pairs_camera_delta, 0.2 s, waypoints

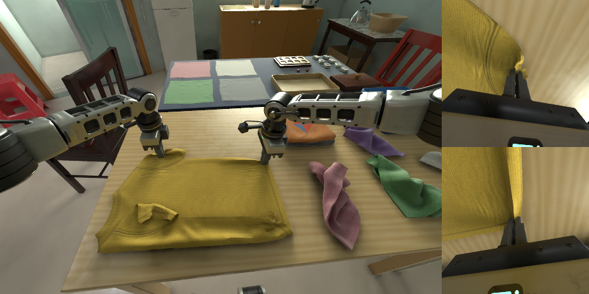R 148 45 599, 0 70 71, -9 -71 70, 4. L -211 22 621, 0 70 72, -9 -71 69, 4. Base. Head -6 46. Camera 1234, 0 -70 -72

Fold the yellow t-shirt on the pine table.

R: position x=+0 y=-2 z=-5 rotation rx=+2.0 ry=+0.0 rz=+0.0 grip=-4 | L: position x=+0 y=-6 z=-11 rotation rx=+2.0 ry=+0.0 rz=+0.0 grip=+2 | base forward=+0 left=+0 turn_left=+0.0
